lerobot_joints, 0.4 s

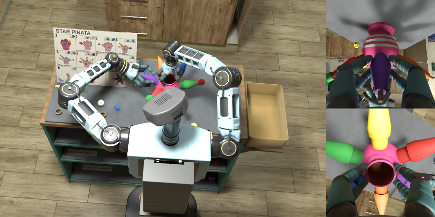R joints 129 1 -127 76 -41 72 120, 487 13 1032, 1 0 -100, -41 91 0, 54, tips 19 -35 131, 19 35 131, -19 35 131, -19 -35 131. L joints 98 54 -110 90 -19 58 0, 495 107 1007, -8 -89 -46, 100 -9 0, 33, tips 19 24 130, 19 -25 131, -19 -25 131, -19 25 131. Torso joints 676. Base. Camera -635 45 2566, 53 -1 -85, 5 -100 4
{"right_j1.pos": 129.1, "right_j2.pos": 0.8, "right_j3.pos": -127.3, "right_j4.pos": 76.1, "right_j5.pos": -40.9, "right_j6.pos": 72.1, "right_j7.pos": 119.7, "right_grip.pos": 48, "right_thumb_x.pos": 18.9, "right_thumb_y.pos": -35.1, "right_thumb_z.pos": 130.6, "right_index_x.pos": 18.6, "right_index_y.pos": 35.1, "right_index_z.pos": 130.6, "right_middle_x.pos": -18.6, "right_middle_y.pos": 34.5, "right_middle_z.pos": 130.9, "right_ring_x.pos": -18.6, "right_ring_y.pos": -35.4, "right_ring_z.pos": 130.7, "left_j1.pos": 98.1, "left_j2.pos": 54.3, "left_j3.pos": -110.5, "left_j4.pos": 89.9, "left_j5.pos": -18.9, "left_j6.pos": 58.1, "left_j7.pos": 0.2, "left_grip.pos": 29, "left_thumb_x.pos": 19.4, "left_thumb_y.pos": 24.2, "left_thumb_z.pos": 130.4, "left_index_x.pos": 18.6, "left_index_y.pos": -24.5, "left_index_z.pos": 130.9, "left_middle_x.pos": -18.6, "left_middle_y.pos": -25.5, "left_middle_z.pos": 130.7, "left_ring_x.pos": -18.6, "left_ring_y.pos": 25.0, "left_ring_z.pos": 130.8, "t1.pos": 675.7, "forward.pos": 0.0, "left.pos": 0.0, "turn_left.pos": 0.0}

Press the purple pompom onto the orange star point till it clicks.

{"right_j1.pos": 128.4, "right_j2.pos": 0.6, "right_j3.pos": -127.7, "right_j4.pos": 76.3, "right_j5.pos": -41.1, "right_j6.pos": 71.6, "right_j7.pos": 119.5, "right_grip.pos": 35, "right_thumb_x.pos": 18.5, "right_thumb_y.pos": -23.1, "right_thumb_z.pos": 129.0, "right_index_x.pos": 18.6, "right_index_y.pos": 15.6, "right_index_z.pos": 127.1, "right_middle_x.pos": -18.6, "right_middle_y.pos": 15.0, "right_middle_z.pos": 127.1, "right_ring_x.pos": -18.6, "right_ring_y.pos": -15.2, "right_ring_z.pos": 127.0, "left_j1.pos": 101.0, "left_j2.pos": 59.7, "left_j3.pos": -109.2, "left_j4.pos": 85.0, "left_j5.pos": -19.6, "left_j6.pos": 69.2, "left_j7.pos": 0.4, "left_grip.pos": 42, "left_thumb_x.pos": 18.4, "left_thumb_y.pos": 32.5, "left_thumb_z.pos": 130.3, "left_index_x.pos": 18.6, "left_index_y.pos": -31.6, "left_index_z.pos": 130.9, "left_middle_x.pos": -18.6, "left_middle_y.pos": -32.4, "left_middle_z.pos": 130.7, "left_ring_x.pos": -18.6, "left_ring_y.pos": 31.2, "left_ring_z.pos": 130.9, "t1.pos": 675.2, "forward.pos": 0.0, "left.pos": -0.1, "turn_left.pos": 0.0}
